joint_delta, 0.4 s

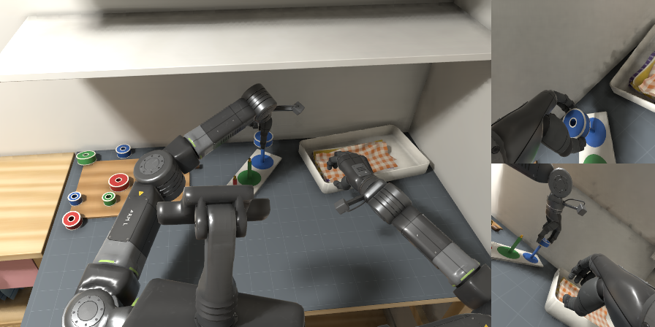R joints 100 67 -71 116 -125 33 -142, 627 -198 106, 54 30 -79, 69 38 61, 30, tips 15 24 124, 21 69 125, 4 69 125, -13 70 122, -28 72 109. L joints 118 1 -77 45 59 -82 49, 750 17 105, 0 0 -100, -99 -12 0, 51, tips 15 -13 124, 24 -79 126, 6 -79 125, -10 -42 56, -22 -42 51. Torso joints 98. Base. Camera -198 -105 855, 73 14 -67, 19 -98 1

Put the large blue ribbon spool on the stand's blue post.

R500500500500500500500499t500500500i500501500m500500500r500500500l500500500 L489506498515494504510485t501482497i499508499m500509498r500501501l501501501 B500500500
